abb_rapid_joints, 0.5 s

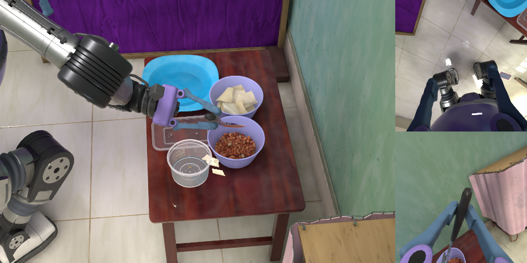R joints -1 87 -60 115 -20 -101 2, 286 -652 332, 39 -92 -6, -74 -27 -62, 13. L joints 65 9 -89 111 66 -96 101, 307 -27 314, 0 0 -100, 0 -100 0, 100. Torso joints 41. Camera -345 -1166 1271, 48 42 -77, 65 -76 -2
T_ROB_R: MoveAbsJ [-1.0,87.4,-60.2,114.9,-20.1,-101.5,2.0], vmax, fine, tool0;
T_ROB_R: g_MoveTo 13.2;
T_ROB_L: MoveAbsJ [65.4,8.6,-88.8,111.1,66.3,-96.2,101.0], vmax, fine, tool0;
T_ROB_L: g_MoveTo 100.0;
Set_torso [41.0];

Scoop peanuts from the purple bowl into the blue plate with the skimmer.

T_ROB_R: MoveAbsJ [-0.7,90.0,-59.7,113.7,-16.9,-100.7,-2.6], vmax, fine, tool0;
T_ROB_R: g_MoveTo 0.3;
